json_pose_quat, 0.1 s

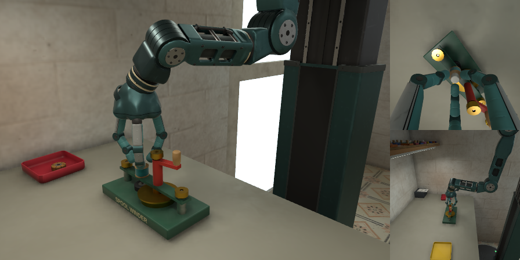R 421 -52 96, 0 0 -100, -56 83 0, 26, tips 0 -21 152, 18 10 152, -18 11 152. Base. Camera 628 484 340, -51 -80 -31, -84 54 0
{"arm": {"position": [0.421, -0.052, 0.096], "rotation": [0.000, -0.295, 0.956, -0.001], "gripper": 0.026, "thumb": [0.000, -0.021, 0.152], "index": [0.018, 0.010, 0.152], "middle": [-0.018, 0.011, 0.152]}, "base": [0.000, 0.000, 0.000]}

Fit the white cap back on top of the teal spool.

{"arm": {"position": [0.420, -0.052, 0.114], "gripper": 0.027, "index": [0.018, 0.011, 0.152], "middle": [-0.019, 0.012, 0.152]}}
